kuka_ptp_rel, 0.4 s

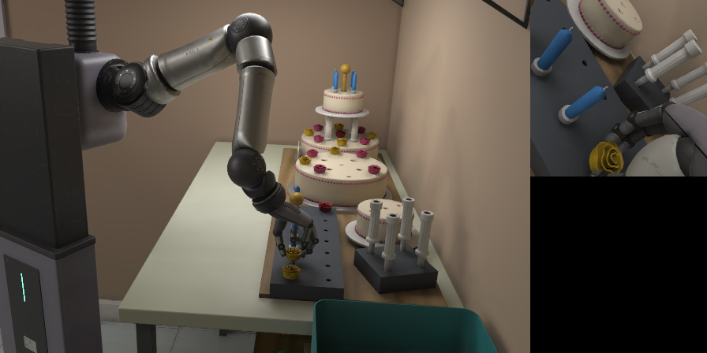R joints 150 53 -97 110 106 -60 -133, 48 -576 65, 0 0 -100, 67 -74 0, 24, tips 13 22 104, 21 58 105, 6 58 105, -8 34 49. Torso joints 774. Base. Camera -799 -1044 547, 80 51 -32, 54 -84 3

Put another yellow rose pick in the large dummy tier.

PTP_REL {A1 -2.36, A2 -12.23, A3 1.17, A4 4.38, A5 -5.22, A6 0.82, A7 8.57}
GRIP(8.6)
SET_ring({ring_x 0.0, ring_y 1.0, ring_z -1.6})
